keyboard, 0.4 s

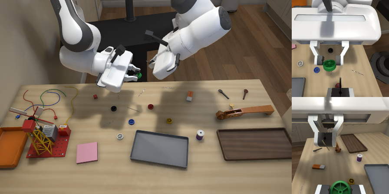R -42 534 585, 97 17 -19, -19 0 -98, 25. L 22 490 594, -71 69 14, 19 0 98, 1. Camera 738, 0 75 66, 100 1 0

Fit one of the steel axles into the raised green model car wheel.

R> d3 r5 s1 l1 x25 L> a29 r19 s4 i1 j7 x1
